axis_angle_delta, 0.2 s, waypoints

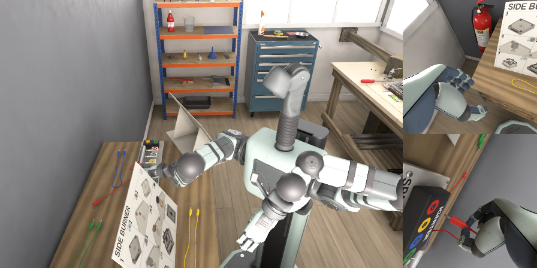R 298 -533 964, -27 -86 -43, 95 -30 1, 1, tips 15 28 91, 16 45 92, 6 38 53, -9 36 47. L 410 82 1169, -23 -44 -87, -94 -12 31, 44, tips 12 -11 104, 17 -67 105, 3 -68 105, -11 -68 102. Base. Camera 881 337 1839, -63 -55 -55, -66 75 -1

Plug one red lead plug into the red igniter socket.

right position: -0.2 0.5 -0.7; rotation: 0.83 -0.56 0.00 1.0; gripper: 0.0; thumb: 0.2 1.4 -0.7; index: 0.3 -1.4 -1.0; middle: 0.0 0.0 0.0; ring: 0.0 0.1 0.0
left position: 0.0 0.0 0.0; gripper: 4.4; thumb: 0.0 0.0 0.0; index: 0.0 0.0 0.0; middle: 0.0 0.0 0.0; ring: 0.0 0.0 0.0
base: 0.0 0.0 0.0
